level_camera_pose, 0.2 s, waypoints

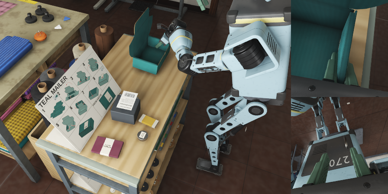R 300 699 1240, 50 84 -24, 44 -1 90, 43. L 77 1035 1349, -53 82 21, 38 1 92, 9. Base. Camera 1895, 0 75 66, 100 0 0
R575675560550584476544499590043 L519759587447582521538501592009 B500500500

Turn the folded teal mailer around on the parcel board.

R575675559549584477544499590043 L519758587447582521539501592000 B501499500
